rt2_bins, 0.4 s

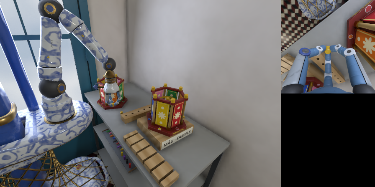R 343 -54 94, 1 0 -100, 89 45 1, 12, tips 0 -15 146, 12 7 146, -12 7 145. Base. Camera 55 -745 542, 52 72 -46, 81 -58 2

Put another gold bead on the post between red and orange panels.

0 129 157 189 128 128 75 255 128 128 128 128 128 128 128 128 128 128 128 128
